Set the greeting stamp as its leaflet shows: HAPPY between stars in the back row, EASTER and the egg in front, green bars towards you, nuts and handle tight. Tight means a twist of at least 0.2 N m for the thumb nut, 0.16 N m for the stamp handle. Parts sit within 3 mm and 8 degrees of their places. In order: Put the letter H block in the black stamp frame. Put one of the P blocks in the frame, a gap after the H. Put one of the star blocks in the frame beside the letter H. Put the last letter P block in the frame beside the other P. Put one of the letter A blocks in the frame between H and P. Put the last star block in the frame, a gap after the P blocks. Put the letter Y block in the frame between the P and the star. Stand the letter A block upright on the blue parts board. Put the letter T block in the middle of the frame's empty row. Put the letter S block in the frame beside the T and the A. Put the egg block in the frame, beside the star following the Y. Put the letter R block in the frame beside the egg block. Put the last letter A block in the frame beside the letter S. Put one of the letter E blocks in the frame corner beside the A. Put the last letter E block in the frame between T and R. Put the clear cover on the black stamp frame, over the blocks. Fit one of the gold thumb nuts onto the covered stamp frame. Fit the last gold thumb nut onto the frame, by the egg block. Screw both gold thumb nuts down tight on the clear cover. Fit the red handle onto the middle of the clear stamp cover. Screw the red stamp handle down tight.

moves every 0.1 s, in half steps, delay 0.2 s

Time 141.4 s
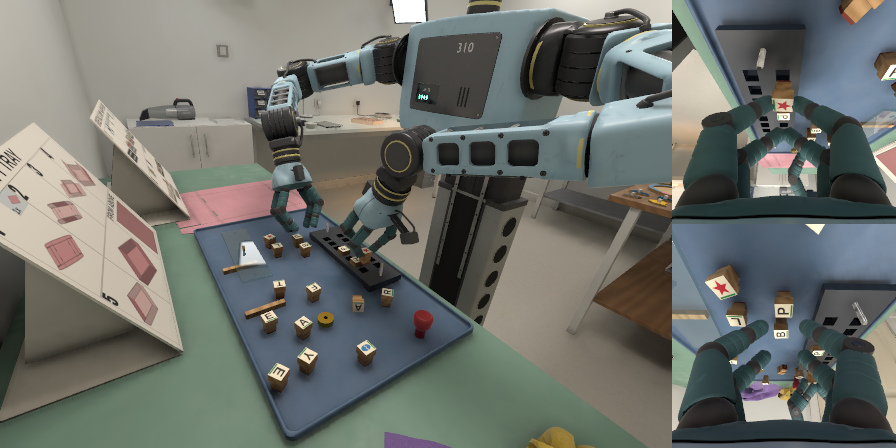C526 R485575402524591465583500556030t519477631i519523631m481523631r481478631e473504495 L518573380478591535415500447014t518514630i519484631m481494627r481505627e586503312

hold
hold
L502500500
hold
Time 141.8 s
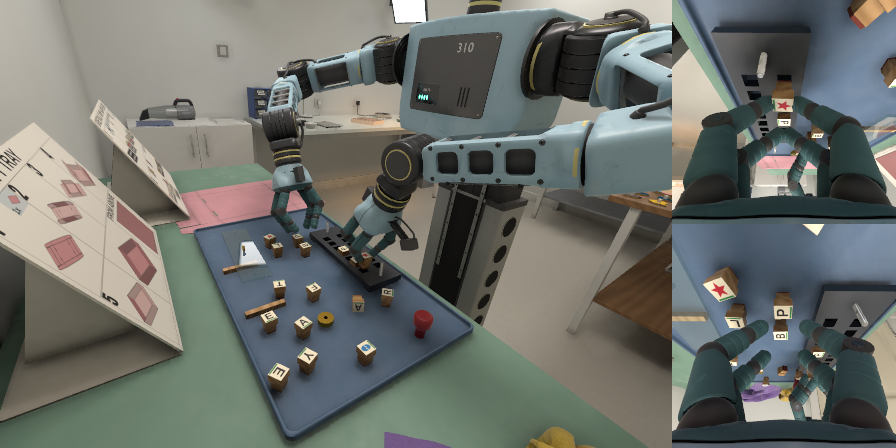C526 R485575402524591465583500556030t519477631i519523631m481523631r481478631e473504495 L518575381477591536416500446014t518514630i519484631m481494627r481505627e586504313

hold
hold
R502498500
R502498498 L502500500
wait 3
R502506500 L502500500500498500500
